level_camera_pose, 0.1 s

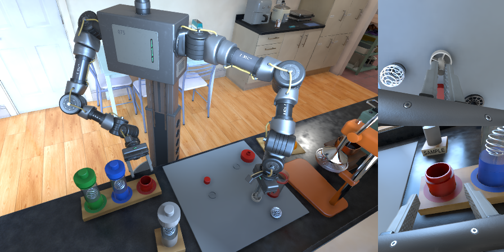R -167 779 597, 41 34 -84, -90 0 -44, 73. L 330 778 508, 0 100 0, -19 0 98, 11. Base. Camera 835, 3 65 76, 100 -5 0
R458695399541534416410500456073 L582694377500600500481500598011 B500500500

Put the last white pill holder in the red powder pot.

L579691377500600500480500598008
